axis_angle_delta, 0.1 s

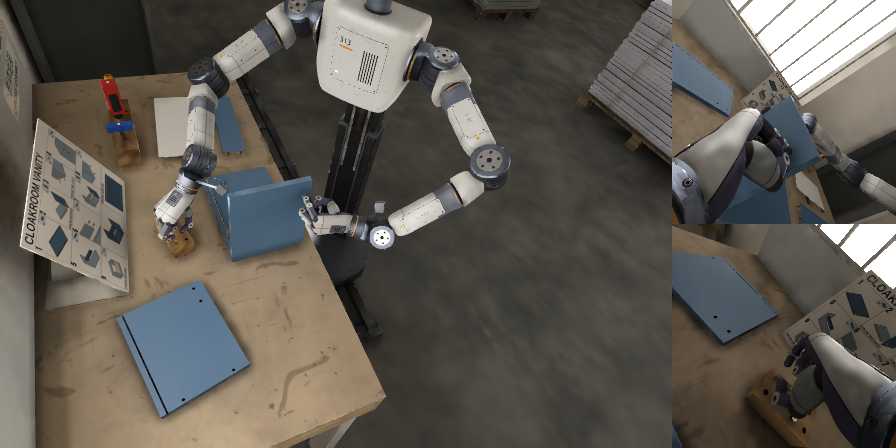R 716 -219 930, 12 4 -99, 98 -17 11, 10, tips 17 29 106, 17 65 107, 6 43 74, -10 40 66, -21 39 59. L 525 63 1088, -39 -92 6, -92 39 1, 0, tips 21 -44 80, 17 -48 124, 6 -44 75, -10 -40 66, -23 -39 60. Base. Camera 1221 338 1888, -63 -16 -76, -43 89 16

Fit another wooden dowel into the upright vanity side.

right position: 0.7 -0.8 -0.4; rotation: -0.90 0.42 0.16 3.2; gripper: 1.1; thumb: 0.0 0.0 0.0; index: 0.0 0.0 0.0; middle: 0.0 0.0 0.0; ring: 0.0 0.0 0.0; little: 0.0 0.0 0.0
left position: 0.0 0.0 0.0; thumb: 0.0 0.0 0.0; index: 0.0 -0.1 0.0; middle: 0.0 0.0 0.0; ring: 0.0 0.0 0.0; little: 0.0 0.0 0.0
